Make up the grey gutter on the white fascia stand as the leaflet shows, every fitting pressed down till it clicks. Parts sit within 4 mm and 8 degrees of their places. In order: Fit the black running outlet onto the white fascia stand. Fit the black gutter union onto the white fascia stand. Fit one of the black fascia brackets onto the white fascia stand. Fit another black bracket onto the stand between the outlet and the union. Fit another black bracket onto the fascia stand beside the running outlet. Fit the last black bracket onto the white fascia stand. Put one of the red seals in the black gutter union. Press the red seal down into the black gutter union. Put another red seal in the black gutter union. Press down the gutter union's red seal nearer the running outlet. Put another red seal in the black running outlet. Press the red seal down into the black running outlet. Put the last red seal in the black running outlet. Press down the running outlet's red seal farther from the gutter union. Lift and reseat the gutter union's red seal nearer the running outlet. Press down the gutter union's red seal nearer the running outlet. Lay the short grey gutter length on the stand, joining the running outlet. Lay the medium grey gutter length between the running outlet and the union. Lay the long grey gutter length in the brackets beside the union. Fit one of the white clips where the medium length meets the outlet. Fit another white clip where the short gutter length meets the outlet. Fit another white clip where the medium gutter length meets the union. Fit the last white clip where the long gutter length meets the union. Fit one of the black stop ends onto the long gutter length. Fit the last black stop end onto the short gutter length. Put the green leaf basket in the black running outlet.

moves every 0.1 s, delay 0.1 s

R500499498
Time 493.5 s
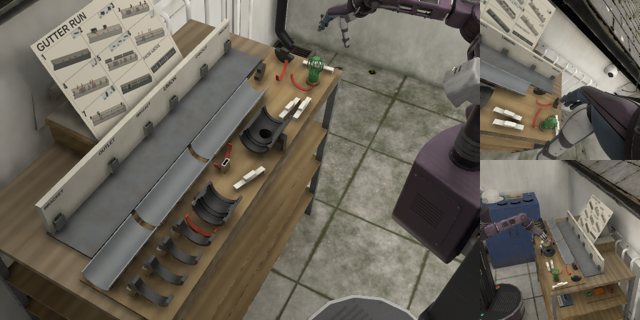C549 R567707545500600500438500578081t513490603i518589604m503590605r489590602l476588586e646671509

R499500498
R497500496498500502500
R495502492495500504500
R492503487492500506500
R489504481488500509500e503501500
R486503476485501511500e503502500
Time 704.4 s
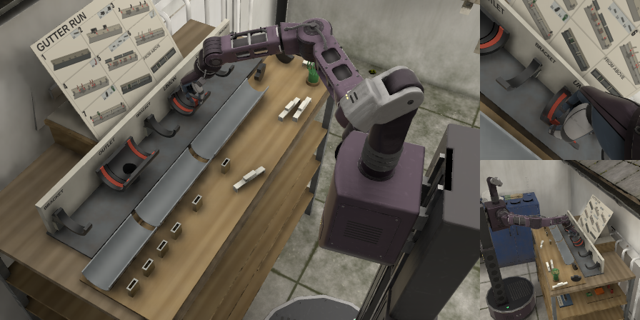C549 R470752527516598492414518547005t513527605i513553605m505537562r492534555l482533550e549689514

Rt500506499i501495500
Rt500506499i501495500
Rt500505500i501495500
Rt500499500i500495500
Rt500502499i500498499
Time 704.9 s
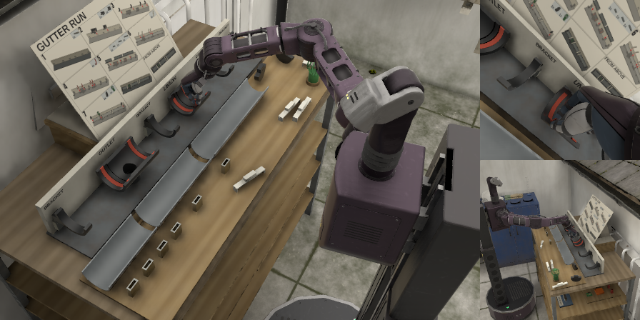C549 R470752527516598492414518547000t512533605i514546606m505537562r492534555l482533550e549689514

Rt501508497i501493497m500500499r500500499l501500499
R501499499501500500500t502514495i502490495m500500497r500500497l501500498
Rt502515494i502489495
R500497499i502489495m500500497l501500498
R500495499t501513495i502488495m500500497r500500498l500500498e500494499
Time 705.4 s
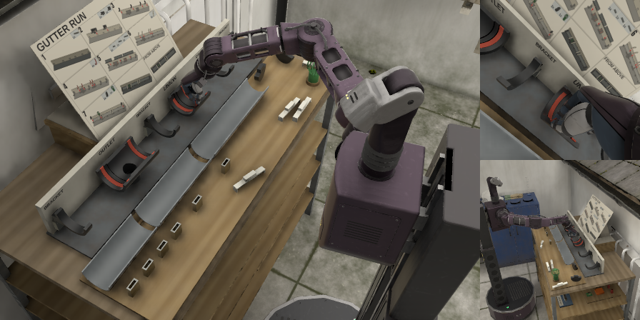C549 R470752527516598492414518548000t513534604i514545605m505537559r492534553l483533548e549689514

R500493499500500501500r500500498e502495500
R501492497502500505500m500500497r500500498l500500498
R502492497504500509500
R503492497506500511500m500500498r500500498l500501498
R503491497507500512500m500500498r500500498
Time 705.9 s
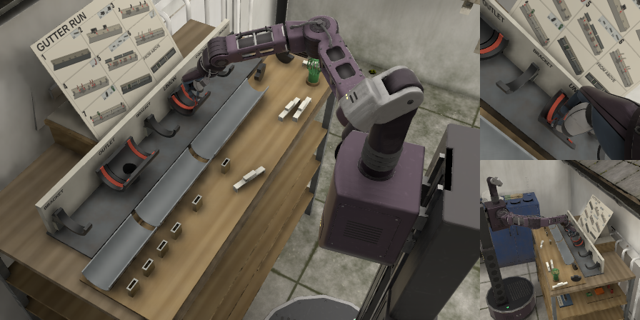C549 R470749527507600496413508548000t512535604i514545605m505537555r492533550l482533545e553688515

R502492497506500511500
R502492498505500510500
R502493498505500509500m500501499r500501499l500501499
R501494498504500507500
R500496498502500504500
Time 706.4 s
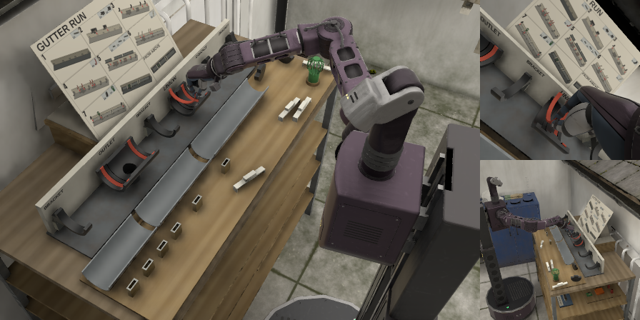C549 R471745526489599507413487548000t512535604i514545605m506537553r492534548l482534544e562690517

hold
Rr499501499
hold
hold
R501501499501503503500
R501502498501506506500
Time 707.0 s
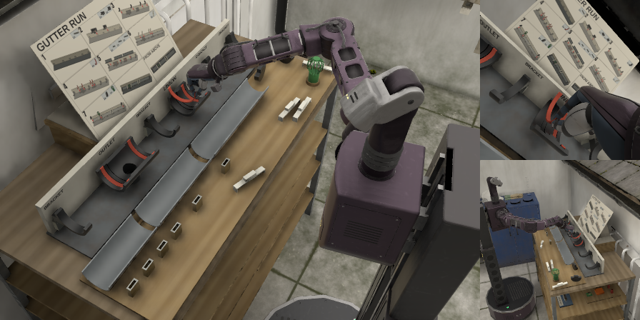C549 R470744526486599508414484548000t512535604i514545605m506538553r491535547l482535543e563690517

R502504498501508507500
R502505497502508506500
R501506497502505504500
R500508498501503502500
R500508499500501501500
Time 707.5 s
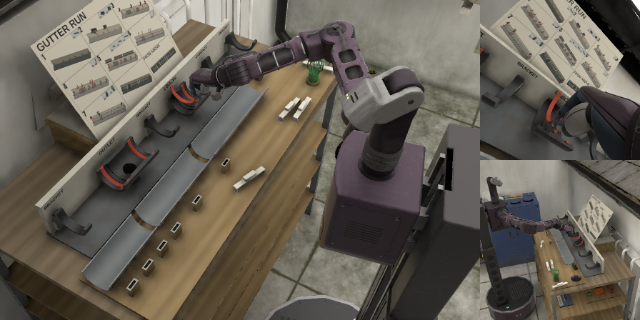C549 R471748526477597513423474558000t512535604i514545605m506538553r491535547l482535543e564693517

R500506499
R500505499
R500504499
hold
R501500499
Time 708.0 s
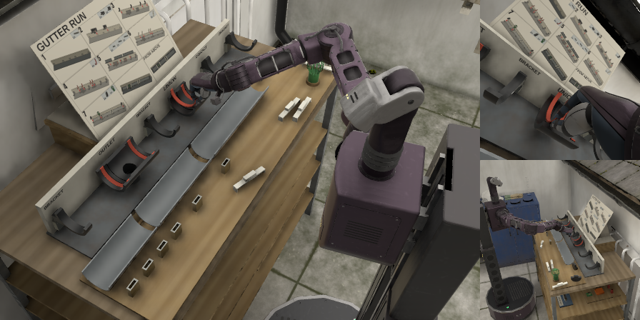C549 R471750526477596513423474558000t512535604i514545605m506538553r491535547l482535543e563694517

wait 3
R500500499
R501501499
R501502499
R500503499
R500503499t503512495r500501499l500500499
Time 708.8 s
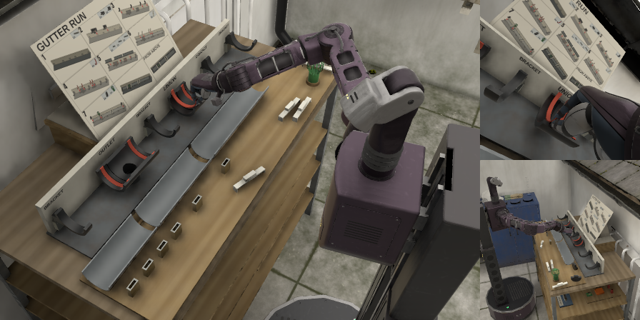C549 R471751526477596513423474558000t512535604i514545605m506538553r491535547l482535543e563695517

R500503499
R501502499
R501501499
R500502499500501500500
hold
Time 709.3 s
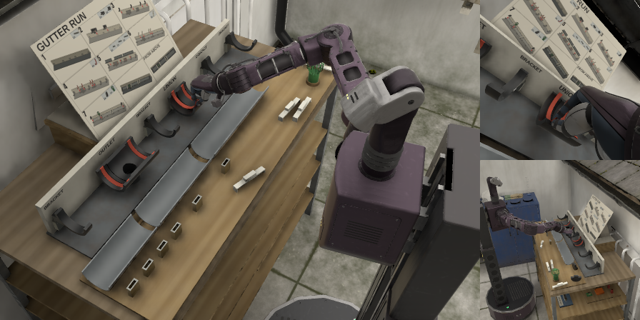C549 R471752526477596513423474558000t513535604i514545605m506538553r491536547l481535542e563695517

hold
R500501499t502508497i502490496
R500500499t501503499i501497499
Rt500499500i500501500
Rt500497500i499503500
Rt500495500i499505500
Rt500483500i499515499m500498503r500499503l501498502
Rt500480501i499513500m500499503l501498504
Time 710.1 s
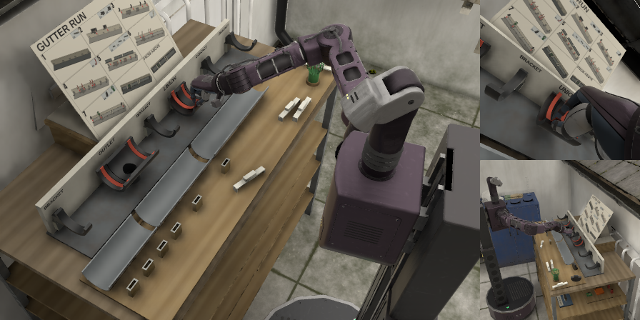C549 R471752526477596513423474559000t512533603i513550605m506538553r491536547l481535542e563695517

R500498499t500485501i499509500m500499506r500498506l500499503
R500495499t500495500m500500505r500499503l500500505
R500491499t500501500m500500505
R500488498m500500503r500500502
R500486499500499499500e501491499
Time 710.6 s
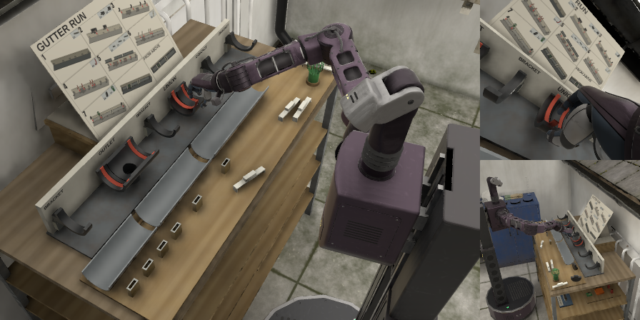C549 R471750526477596513423474559019t512517604i512561605m506536561r492534552l482533549e563695517

R497483501497497494500l500500501e496487499
R494481503493495488500r500500502
R493484503491494485500
R492487503490493485500
R493490503491493486500m500501501l501500500
